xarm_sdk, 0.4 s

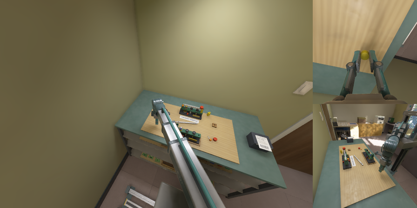R 562 406 90, 0 0 -100, -95 -32 0, 19. Base. Camera 32 201 844, 68 27 -69, 37 -93 0
arm.set_servo_cartesian([562.1, 406.4, 90.1, -179.9, 0.2, -71.0])
arm.set_gripper_position(166)
base.move(0.0, 0.0, 0.0)

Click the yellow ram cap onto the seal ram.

arm.set_servo_cartesian([564.2, 302.5, 146.3, -179.9, -0.2, -70.5])
arm.set_gripper_position(0)
base.move(0.0, 0.1, 0.0)
